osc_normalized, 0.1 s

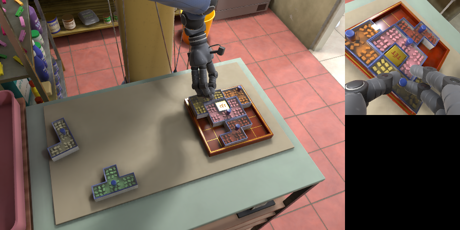R 623 18 80, 59 10 -80, 56 -77 31, 11, tips 0 -15 175, 15 23 178, -15 14 174. Base. Camera 1166 -351 828, -53 23 -81, 34 94 4

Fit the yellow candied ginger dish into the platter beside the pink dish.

[-0.001, 0.000, -0.017, 0.000, 0.000, 0.000, 1.00, 0.000, 0.000, 0.000, 0.000, 0.000, 0.000, 0.000, 0.000, 0.000, 0.000, 0.000, 0.000]
